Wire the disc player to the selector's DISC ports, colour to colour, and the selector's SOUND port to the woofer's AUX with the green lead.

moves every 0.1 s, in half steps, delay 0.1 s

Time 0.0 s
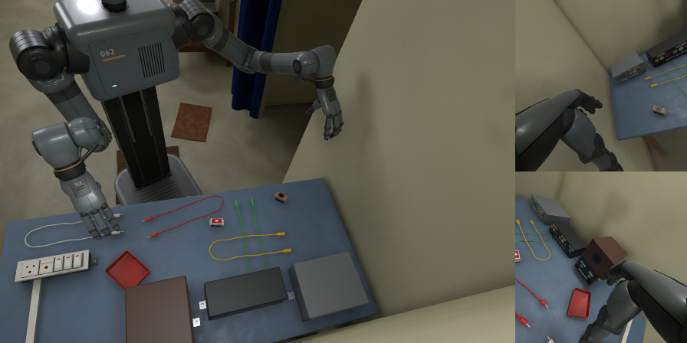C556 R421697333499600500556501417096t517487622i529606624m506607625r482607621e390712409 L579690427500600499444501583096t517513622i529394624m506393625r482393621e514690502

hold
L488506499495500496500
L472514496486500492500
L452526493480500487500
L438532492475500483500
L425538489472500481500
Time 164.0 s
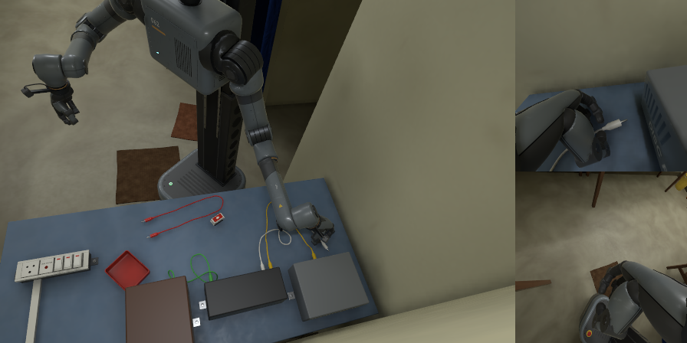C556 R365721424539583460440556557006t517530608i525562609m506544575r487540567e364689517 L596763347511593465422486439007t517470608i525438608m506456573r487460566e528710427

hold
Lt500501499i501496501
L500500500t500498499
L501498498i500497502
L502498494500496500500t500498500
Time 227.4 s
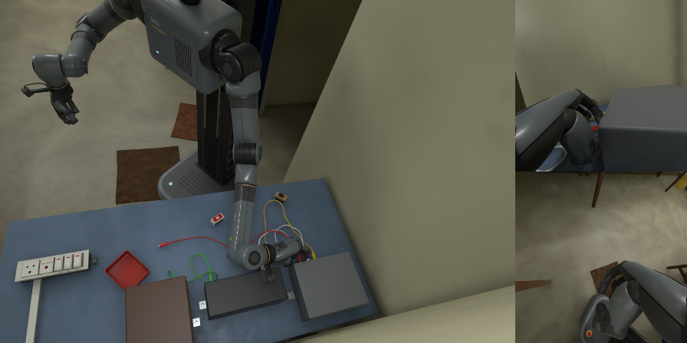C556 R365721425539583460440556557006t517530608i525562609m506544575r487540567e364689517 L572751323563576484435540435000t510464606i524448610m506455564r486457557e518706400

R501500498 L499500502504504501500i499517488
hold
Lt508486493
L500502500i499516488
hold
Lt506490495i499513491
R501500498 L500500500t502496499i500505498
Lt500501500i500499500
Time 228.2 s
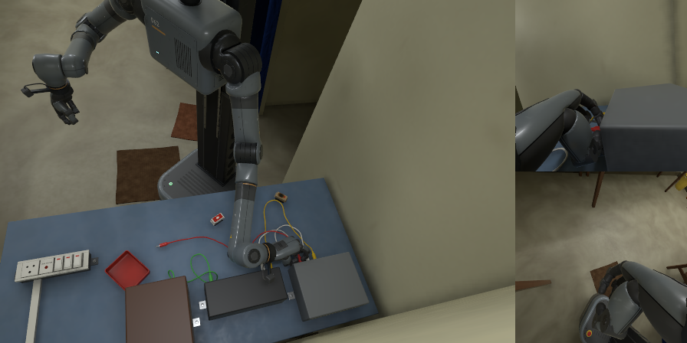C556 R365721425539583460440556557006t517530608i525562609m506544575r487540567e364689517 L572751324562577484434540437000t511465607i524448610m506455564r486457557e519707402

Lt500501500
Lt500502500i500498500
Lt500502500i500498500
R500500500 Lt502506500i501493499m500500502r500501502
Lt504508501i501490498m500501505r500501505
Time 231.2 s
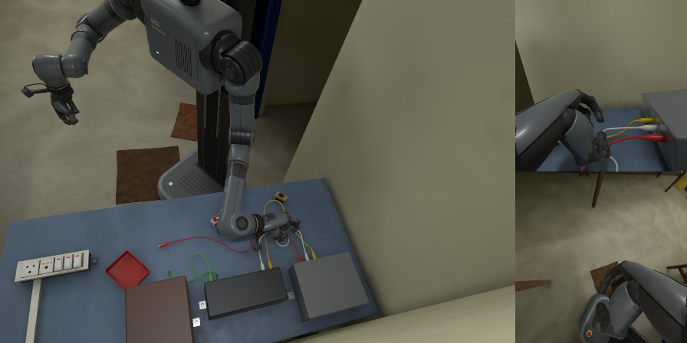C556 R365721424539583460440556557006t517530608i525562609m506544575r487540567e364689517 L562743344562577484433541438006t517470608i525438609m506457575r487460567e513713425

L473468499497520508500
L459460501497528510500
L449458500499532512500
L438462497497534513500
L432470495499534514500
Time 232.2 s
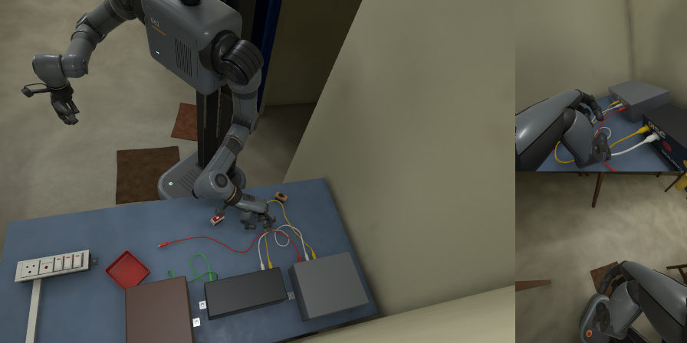C556 R365721425539583460440556557006t517530608i525562609m506544575r487540567e364689517 L530729343527586457404522483011t517473608i526435609m506457575r487460567e516713443

L418500494504536514500e541492499
L418504494504534514500e556490483
L418508494506534512500e559488473
L420512495509536512500e539492477
L420516495509536512500e513498487
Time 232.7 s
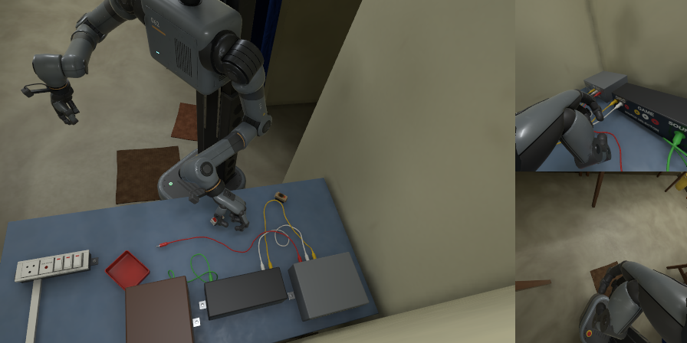C556 R365721424539583460440556557006t517530608i525562609m506544575r487540567e364689517 L507730341503590457402511516011t517473608i526435609m506457575r487460567e527710441

L420520495509536512500e499502492
L420526495509536512500e497502490
L424532496510534510500e499500489
L428534494510534510500
L432540495510536510500
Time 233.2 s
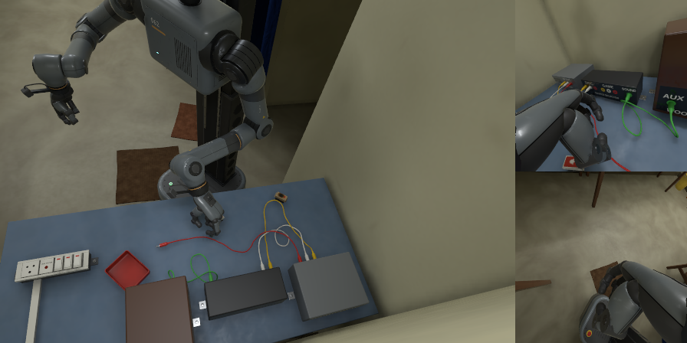C556 R365721424539583460440556557006t517530608i525562609m506544575r487540567e364689517 L485737340481593467412499547011t517473608i526435609m506457575r487460567e528710437

L437546496511536509500
L445548495512534507500
L455546495511530506500
L467544497506520505500
L476536499505512504500
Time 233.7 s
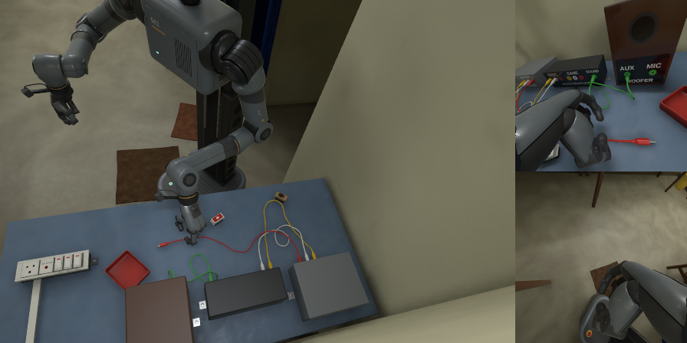C556 R365721424539583460440556557006t517530608i525562609m506544575r487540567e364689517 L470749340468593484430488571011t517473608i526435609m506457575r487460567e527711433

L484522500e502500491
L493510499500504500500
L498506499500502500500
hold
hold
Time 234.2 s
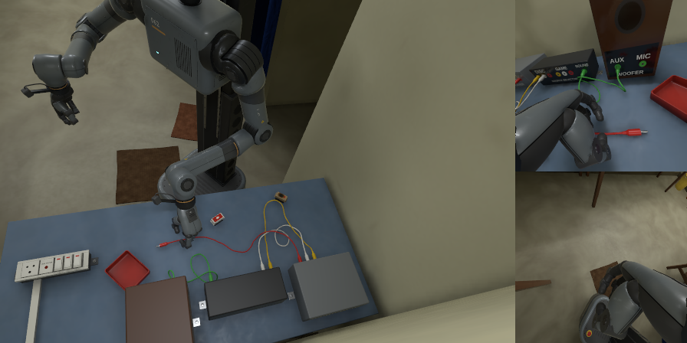C556 R365721424539583460440556557006t517530608i525562609m506544575r487540567e364689517 L466754339466593487434486574011t517473608i526435609m506457575r487460567e527711431

hold
L488502496
L473504492
L463508486
L460514483
L461520485
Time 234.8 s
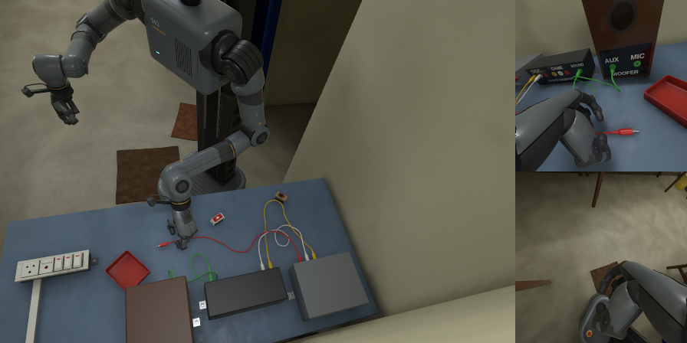C556 R365721424539583460440556557006t517530608i525562609m506544575r487540567e364689517 L462755338466593487434486574011t517473608i526435609m506457575r487460567e523712429

L467524490
L479526494
L490524497
L496520499
L500514500
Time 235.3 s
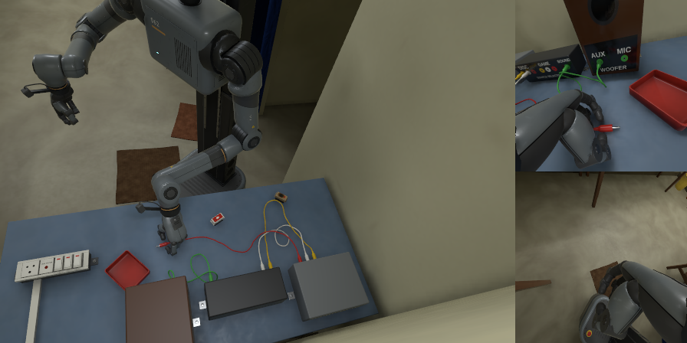C556 R365721424539583460440556557006t517530608i525562609m506544575r487540567e364689517 L455761335466593487434486574011t517473608i526435609m506457575r487460567e517713425

hold
Li500499501
hold
Li500498501
Lt500497500i500502501
Lt500495500i500504501
L502504501
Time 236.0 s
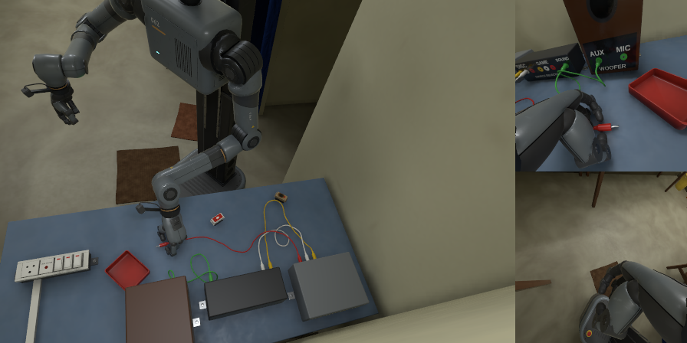C556 R365721425539583460440556557006t517530608i525562609m506544575r487540567e364689517 L454762335467593486434487574009t517472608i526436608m506457575r487460567e517713425

Li500504500
L499504502i500505500
Lt500499499
L499502502t500498500i500504501
L499496502t500497500
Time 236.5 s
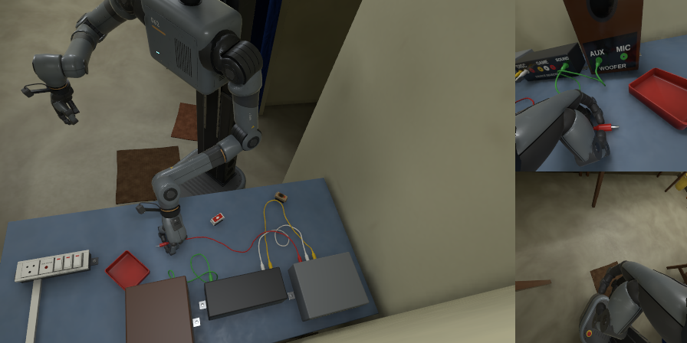C556 R365721425539583460440556557006t517530608i525562609m506544575r487540567e364689517 L454762335467593487434487574002t517468608i525443608m506457575r487460567e517713425

L499488502t501498499i500502499
L500480500t501493496i499507495m500500497r500500497
L502474501t501491495i499509494e507498495
L502468501t501495497i500505497m500500497r500500497
L501466498t501494498i499506498m500500497r500500497
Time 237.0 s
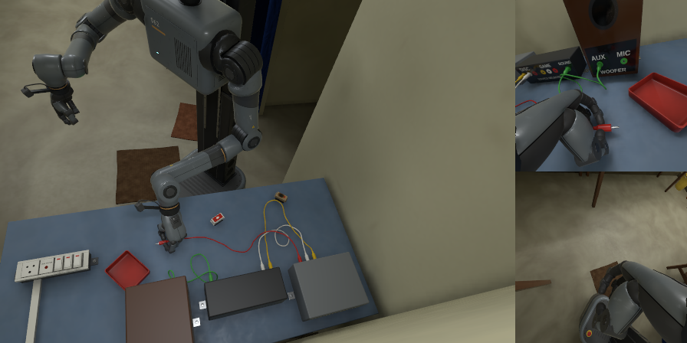C556 R365721424539583460440556557006t517530608i525562609m506544575r487540567e364689517 L454758335466593487434486574000t517466607i525444608m506456572r487460564e518713425

L500478497m500500497r500500497
L500492500m500500497r500500497
hold
Lt502494497m500500497r500500497
L500496500500498500500
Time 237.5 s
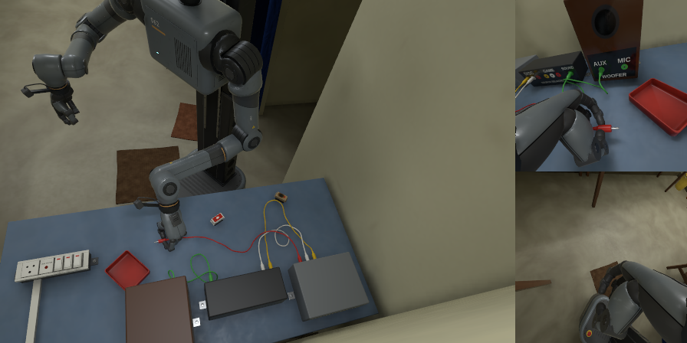C556 R365721424539583460440556557006t517530608i525562609m506544575r487540567e364689517 L455754335466593487434486574000t516466607i525445609m506456569r487460560e518713424

L504476501497490498500
L509450502492482497500i500506496m500500497r500499498
L518434504489474494500e491502495
L526426503488468493500t502492497i499507496m500499498e493500487
L536428503489466491500t502490496i499508495m500499499r500498499e489500489
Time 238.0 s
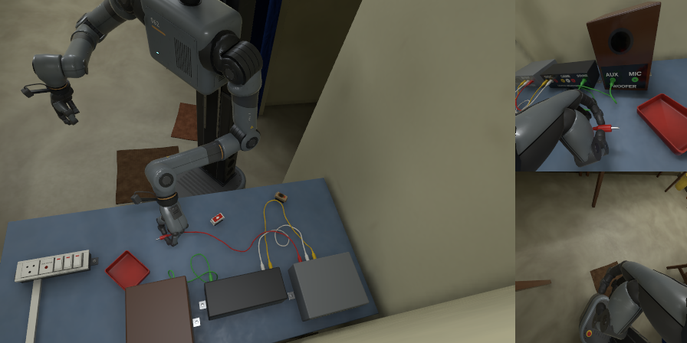C556 R365721425539583460440556557006t517530608i525562609m506544575r487540567e364689517 L458743335472593477423492563000t517466607i525445608m506456564r487459557e516713424

L543434503489464491500t502489495i499510494m500499499e485502493
L550442504490464490500t503488494i499511493
L556450506491466488500t504487494i499512492
L563460507491466488500t504486493i499513491
L569470506491464488500t504485493i499514491
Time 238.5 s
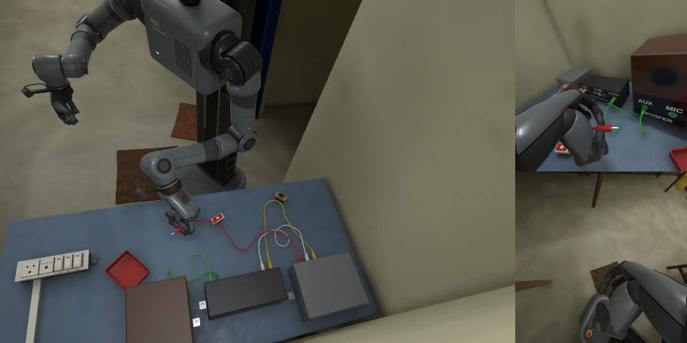C556 R365721424539583460440556557006t517530608i525562609m506544575r487540567e364689517 L471727336490592462407504536000t516465607i525445608m506455563r486457556e513713423

L572482506493464487500
L573490504493466487500
L573498504494466488500
L575506505496466486500t503489496i499511494e489502517
L573514504497464485500t503494498i500507496e478504521
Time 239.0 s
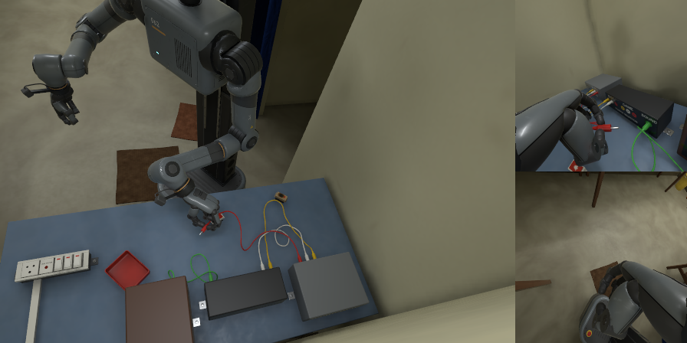C556 R365721424539583460440556557006t517530608i525562609m506544575r487540567e364689517 L492724337513589457401516504000t516465607i525445609m506455563r486457556e515713424

L572522503497466485500t503493497e479502514
L571528500497466485500t503493497e482502506
L570534499498466486500e483502499
L562540498498466486500e481500492
L558546497500466484500e478500483
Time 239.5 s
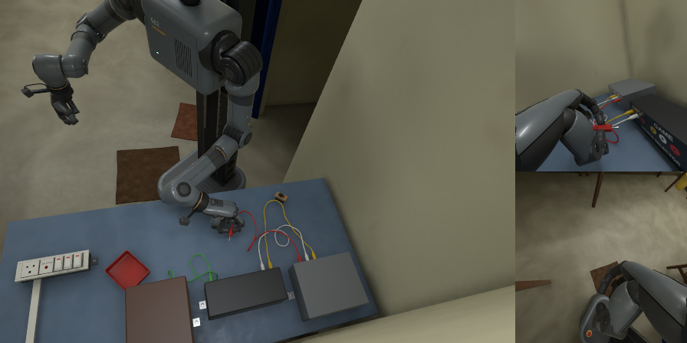C556 R365721424539583460440556557006t517530608i525562609m506544575r487540567e364689517 L512731338538585463408528472000t517466608i525445609m506455563r486457556e510714427

L554554496501466486500e474500475
L548558494503466487500e470498467
L539556492501470488500i499508495e470494461
L529552492500474490500t502491496i499509494e474492459
L522546492501482493500t503489495i499511493e482494465
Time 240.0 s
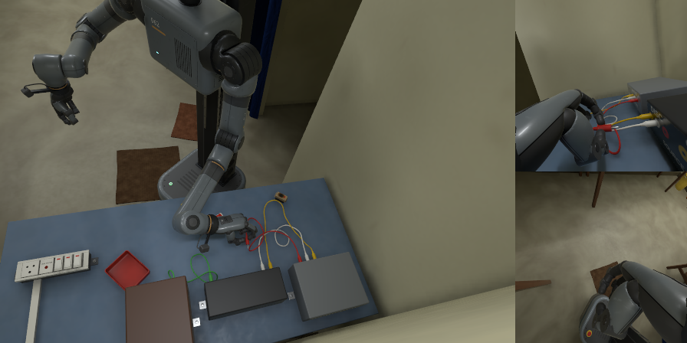C556 R365721424539583460440556557006t517530608i525562609m506544575r487540567e364689517 L525745337557579479425540447000t517466608i525445609m506455563r486457556e503713420

L516538492502490497500t503488494i499512492
L508522493t503489495i499511493
L502506494500500500500t502493497i499507495
L502500494
hold
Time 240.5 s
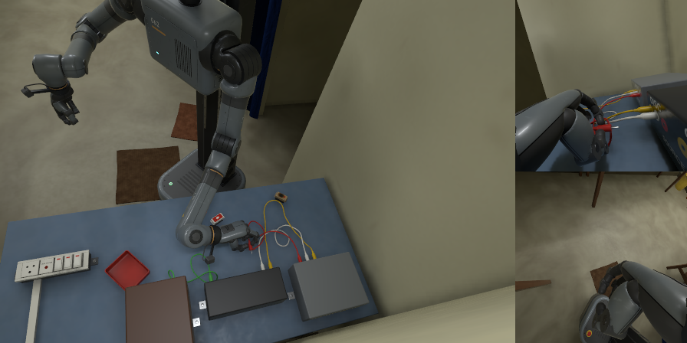C556 R365721424539583460440556557006t517530608i525562609m506544575r487540567e364689517 L528752335561578484430542442000t517466608i525445609m506455563r486457556e500712414

hold
hold
hold
L501498488499500504500
L504498475498502506500
L507498465498502509500
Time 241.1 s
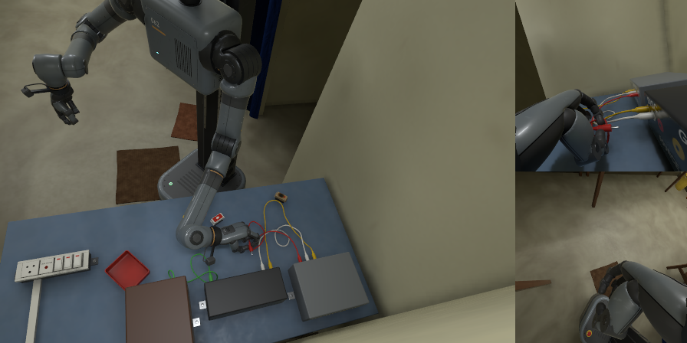C556 R365721425539583460440556557006t517530608i525562609m506544575r487540567e364689517 L529752333559579483429541442000t517466608i525445609m506455563r486457556e500712413

L507498462498502509500
L507498462498502509500
L508496463499500507500
L508498471
L507498475
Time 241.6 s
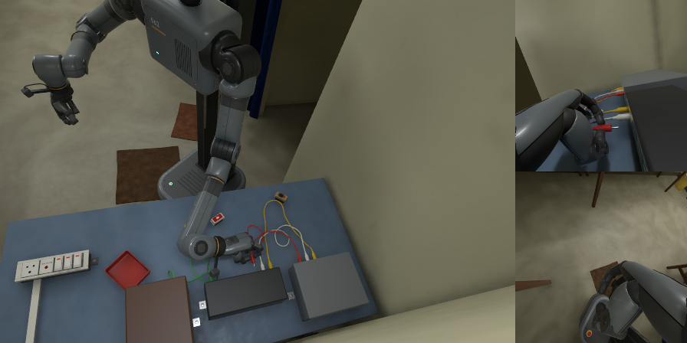C556 R365721424539583460440556557006t517530608i525562609m506544575r487540567e364689517 L530751323553583482426535443000t517466608i525445609m506455563r486457556e500710405

L504500482
L503500487
L502500494
hold
hold
